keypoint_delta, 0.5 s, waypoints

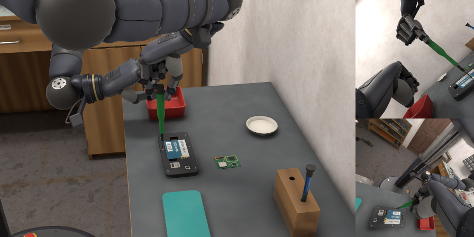R -36 463 780, -1 100 4, -98 -2 18, 2, tips 16 35 124, 16 59 125, 6 45 63, -10 43 56, -22 42 50. L -33 527 894, 85 49 19, -51 86 6, 0, tips 21 -44 80, 18 -48 125, 6 -43 74, -10 -40 67, -22 -39 60. Base. Camera 1489, 0 56 83, 100 1 0

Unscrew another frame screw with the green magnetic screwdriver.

R494501501497499484530499511t502519493i503481492m500500500r500499500l500500500 L500500499500500500500500500t500500499i500500500m500500500r500500500l500500500 B500500500
